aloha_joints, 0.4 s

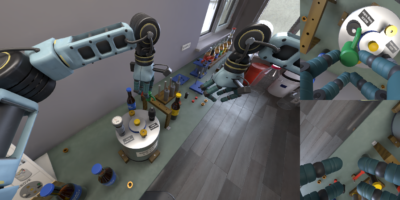R joints 118 61 -99 108 -72 101 139, 436 -261 1071, 0 1 -100, 2 100 0, 16, tips 18 -16 109, 19 17 109, -19 16 109, -19 -16 109. L joints 108 16 -86 83 -77 102 -127, 468 22 1082, 3 4 -100, -96 28 -2, 20, tips 19 17 130, 19 -19 131, -19 -5 131, -19 6 131. Torso joints 669. Base. Head 0 45. Camera 135 -2 1371, 70 0 -71, 0 -100 0
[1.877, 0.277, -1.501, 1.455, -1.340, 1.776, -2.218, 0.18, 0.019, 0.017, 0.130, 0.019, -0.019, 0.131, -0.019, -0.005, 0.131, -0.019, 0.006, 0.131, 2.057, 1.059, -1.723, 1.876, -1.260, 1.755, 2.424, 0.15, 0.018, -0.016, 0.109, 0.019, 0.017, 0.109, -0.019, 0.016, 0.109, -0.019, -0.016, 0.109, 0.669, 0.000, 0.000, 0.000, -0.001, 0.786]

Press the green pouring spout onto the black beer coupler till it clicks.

[1.812, 0.267, -1.500, 1.516, -1.396, 1.714, -2.536, 0.05, 0.019, 0.008, 0.127, 0.019, -0.001, 0.124, -0.019, 0.011, 0.123, -0.019, -0.010, 0.123, 2.057, 1.059, -1.723, 1.877, -1.260, 1.755, 2.424, 0.15, 0.018, -0.016, 0.109, 0.019, 0.017, 0.109, -0.019, 0.016, 0.109, -0.019, -0.016, 0.108, 0.669, 0.000, 0.000, 0.000, -0.001, 0.786]
